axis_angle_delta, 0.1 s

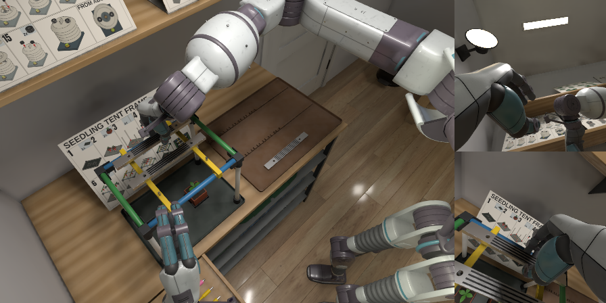R 760 -197 345, 1 0 -100, 70 -71 0, 20, tips 22 38 153, 34 78 154, 10 78 154. L 658 94 465, 33 -93 17, 6 -16 -99, 40, tips 21 -28 153, 34 -88 154, 9 -88 154. Base. Camera 532 303 1003, 4 -57 -82, -100 -6 -1

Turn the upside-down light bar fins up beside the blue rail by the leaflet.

right position: 0.0 0.0 -0.3; rotation: -0.62 -0.52 0.59 0.3; gripper: 0.5; thumb: 0.5 3.4 -1.4; index: -0.3 -1.7 -0.6; middle: -0.2 -2.0 -0.9
left position: 0.0 0.0 0.0; gripper: 4.1; thumb: 0.0 0.0 0.0; middle: 0.0 -0.1 0.0
base: 0.0 0.0 0.0
